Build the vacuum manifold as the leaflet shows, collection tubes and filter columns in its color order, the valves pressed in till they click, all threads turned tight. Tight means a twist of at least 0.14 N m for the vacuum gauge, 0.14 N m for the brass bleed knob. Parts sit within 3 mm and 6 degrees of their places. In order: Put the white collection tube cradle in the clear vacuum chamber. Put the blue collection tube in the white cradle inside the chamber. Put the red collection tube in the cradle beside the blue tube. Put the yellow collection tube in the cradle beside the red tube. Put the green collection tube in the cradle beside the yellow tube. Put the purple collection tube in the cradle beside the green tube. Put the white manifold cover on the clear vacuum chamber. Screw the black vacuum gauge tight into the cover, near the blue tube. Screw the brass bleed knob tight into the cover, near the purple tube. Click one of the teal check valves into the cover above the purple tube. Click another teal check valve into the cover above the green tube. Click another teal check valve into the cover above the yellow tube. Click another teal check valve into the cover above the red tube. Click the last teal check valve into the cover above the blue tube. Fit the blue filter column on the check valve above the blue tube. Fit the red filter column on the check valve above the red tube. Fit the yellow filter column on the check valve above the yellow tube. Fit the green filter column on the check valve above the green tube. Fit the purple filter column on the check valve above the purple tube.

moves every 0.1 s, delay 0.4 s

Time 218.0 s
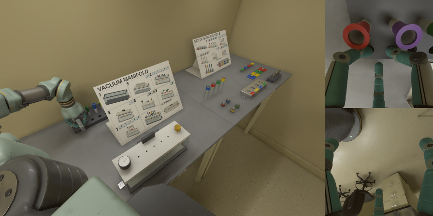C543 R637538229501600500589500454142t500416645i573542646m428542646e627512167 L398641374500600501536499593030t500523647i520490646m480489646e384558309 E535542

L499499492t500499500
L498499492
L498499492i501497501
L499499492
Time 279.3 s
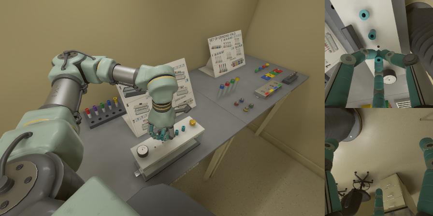C543 R636539229500600500589500454142t500416645i573542646m428542646e627512167 L504608332500600500572500430010t500512646i511493646m488493646e436549351 E535542

hold
L499502499
hold
hold
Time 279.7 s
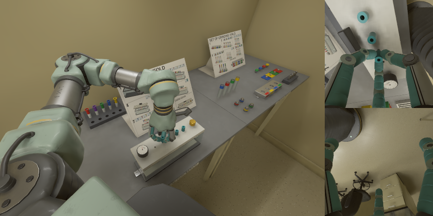C543 R636539229500600500589500454142t500416645i573542646m428542646e626512167 L505612333499600500572500430010t500512646i511493646m488494646e437551351 E535542

L499503500t500485492i481510488m519511487
L499505500t500481489i476513483m524514482
L498507499
L498507499i476513482
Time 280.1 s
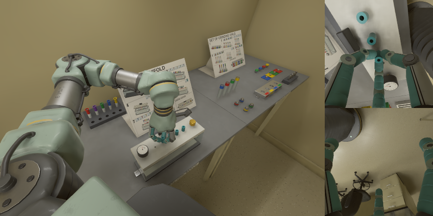C543 R636539229500600500589500454142t500416645i573542646m428542646e627512167 L505612333500600500572500430009t500512646i511493646m488494646e437551352 E535542

L498507499
L498508500500500501500
L498510500
L498510500
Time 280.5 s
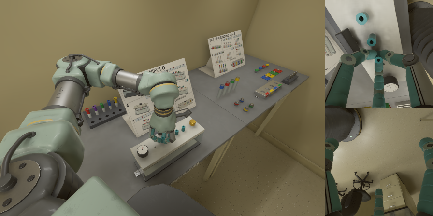C543 R636539229500600500589500454142t500416645i573542646m428542646e626512167 L505614333500600500572500430008t500512646i511493646m489494645e437552352 E535542

L498509500
hold
hold
L498503499t500481489i477514484
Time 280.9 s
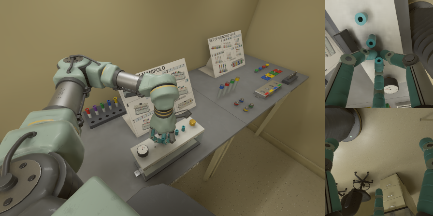C543 R636539229500600500589500454142t500416645i573542646m428542646e627512167 L505615333499600500572501430008t500512646i510494645m489494645e438553352 E535542

L498499499
L498497499
L498497500
hold
